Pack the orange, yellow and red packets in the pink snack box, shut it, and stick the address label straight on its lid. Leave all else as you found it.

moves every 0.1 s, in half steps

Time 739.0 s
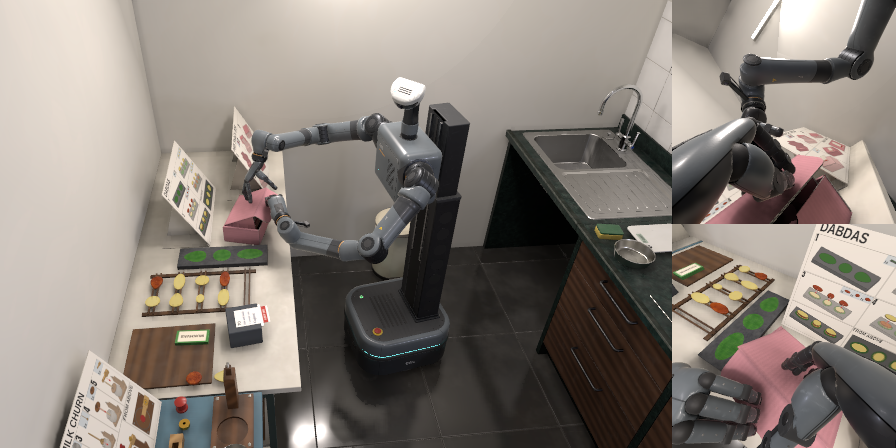C538 R437824717548583472412542477096t517487622i529602625m506607625r482607621e497799800 L451833714467558575523582447000t516460623i524449625m506450624r487449621e547816625

R429496504496520472500 L495488503
R422508506497520473500
R418520504496518475500
R424534504496514480500 L500500500
R435548504499510489500
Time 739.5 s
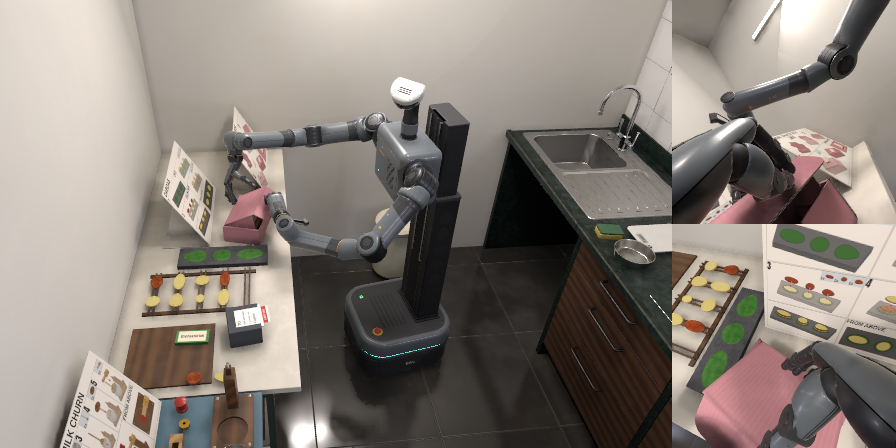C538 R417826718562568460423563489096t517487622i529602625m506607625r482607621e487791780 L450832714467558575523582447000t516460623i524449625m506450624r487449621e546816625

R453552504500506497500
R473552503
R490546502
R506534500
R514524499
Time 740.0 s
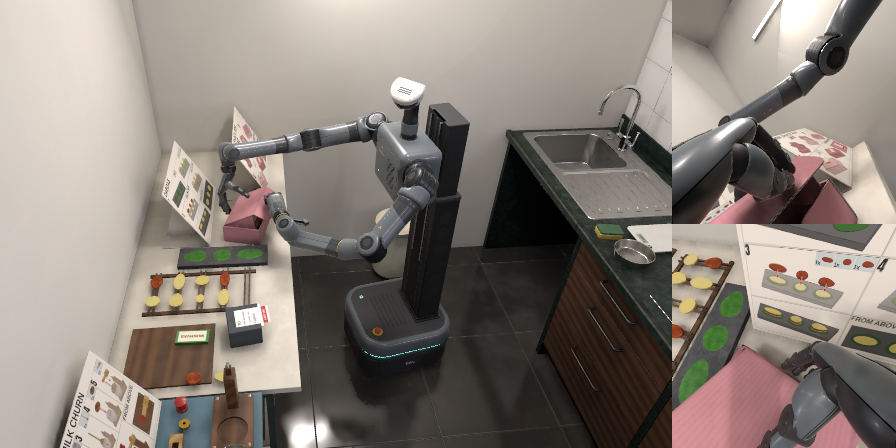C538 R411838718562567458424564490096t517487622i529602625m506607625r482607621e486789769 L450831714467558575523582447000t516460623i524449625m506450624r487449621e546816625

R516514501
R511508499
R506506500501500499500i500504499
hold
Ri500504498
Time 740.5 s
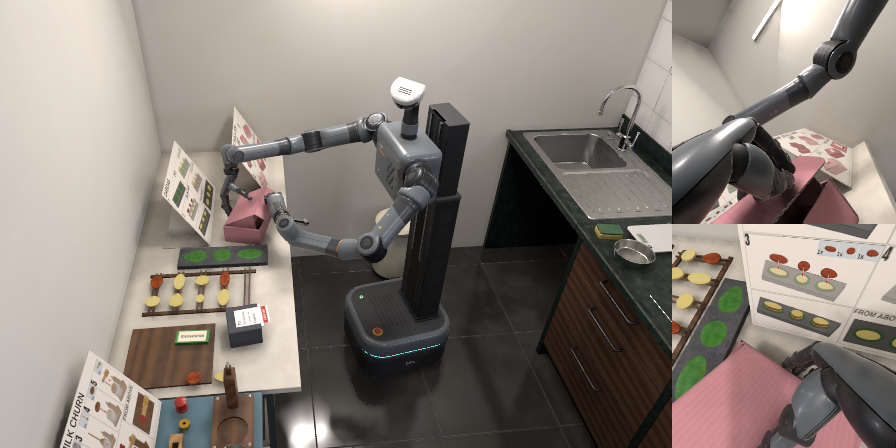C538 R413841718561568459423564491096t517487622i529605624m506607624r482607621e487793773 L450831714467558575523582447000t516460623i524449625m506450624r487449621e546816625

hold
Ri500501499
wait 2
Ri500503499
hold
Ri500503499m500499500
hold
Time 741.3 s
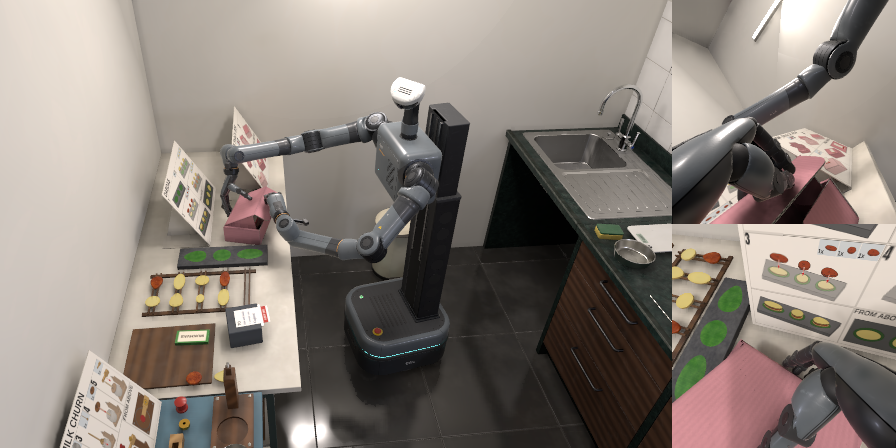C538 R413841718561568459424564491096t517487622i529607623m506608624r482607621e487793773 L450831714467558575523582447000t516460623i524449625m506450624r487449621e546816625

R501500499i500499500
Ri500499500m500498501
hold
hold
hold
hold
hold
hold
Rm500497500r500499500
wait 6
Rm500497501
hold
Rr500499501
hold
hold
hold
hold
hold
Rr500499500
hold
hold
hold
hold
hold
Rr500499500
hold
hold
hold
Rm500498501
hold
hold
hold
Rm500497501
hold
hold
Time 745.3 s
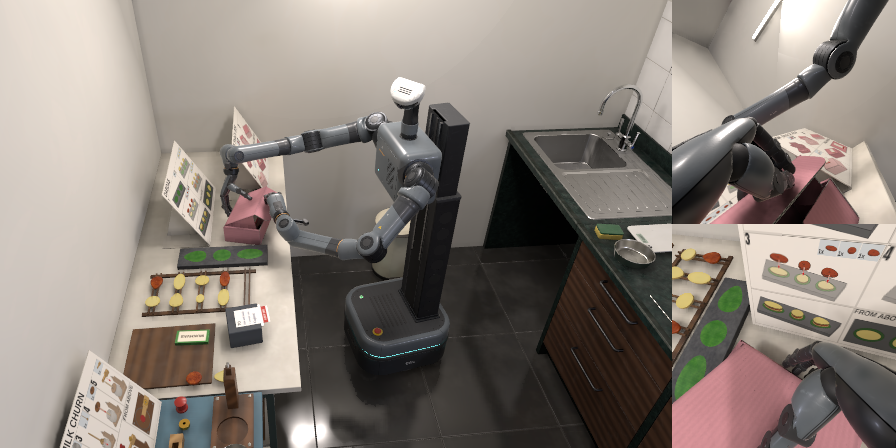C538 R413841718561568459424564491096t517487622i529606623m506607625r482607621e487793773 L450831714467558575523582447000t516460623i524449625m506450624r487449621e546816625

hold
hold
Rm500497500
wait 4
L500494500500498500500
L503488500
L511490499
Rr500501500 L520496499
Rm500499500 L521508497
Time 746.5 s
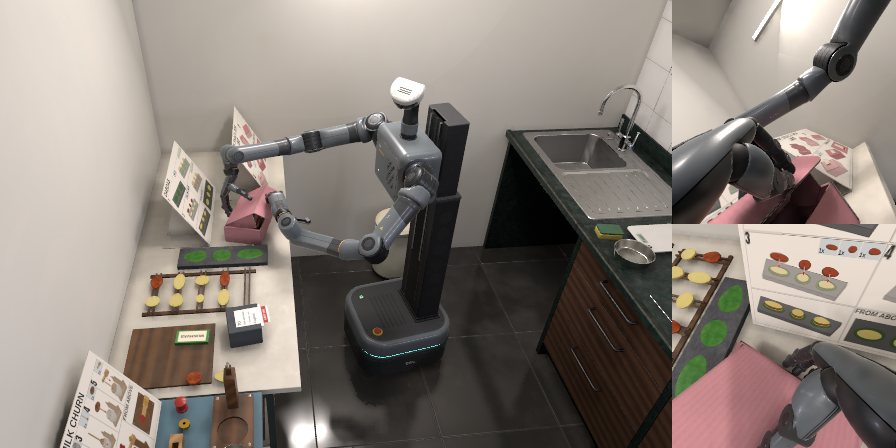C538 R413841718561567459424564491096t517487622i529606623m506606625r482607621e487793773 L452830714466558574523582447000t516460623i524449625m506450624r487449621e548816623

L518516498
L506522500t501494498i500504498r500501500
L494524500
L486526501
Rm500499501 L480522504i500504499m500501499
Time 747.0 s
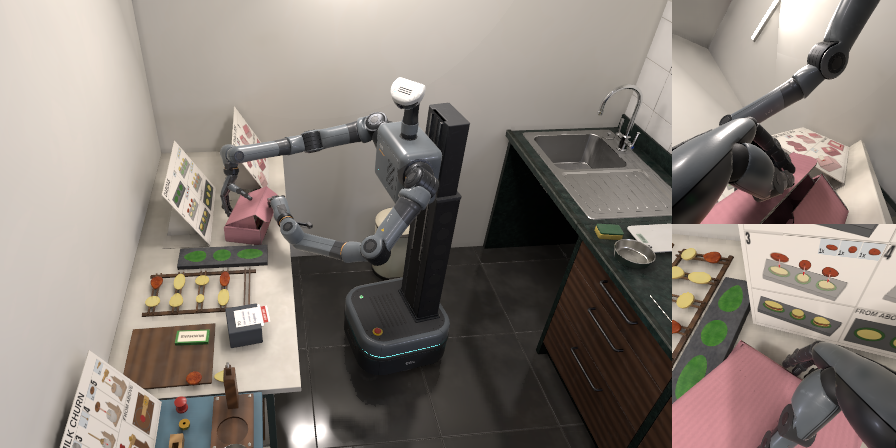C538 R413841718561567459424564491096t517487622i529606623m506607624r482607621e487793773 L453835714466558575523582447000t517459623i524449624m506450624r487450621e549818624

L478516504t501494498i500505499
L478514504t501493498
L479510503t501495499i500504499
Rr500499500 L485506502t501498500i500502499m500501500
L489504501t501498499m500501500
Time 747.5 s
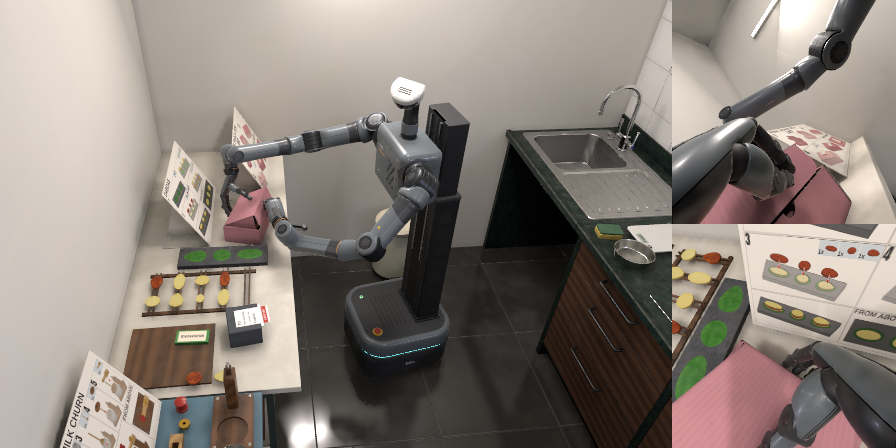C538 R413840718561568459424564491096t517487622i529606623m506608625r482608621e487793773 L448838715467557575523582447000t516459623i524449625m506450624r487451620e545818629

L492502500
Rm500497500
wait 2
L497500500
hold
Rr500499501
hold
Rm500496501
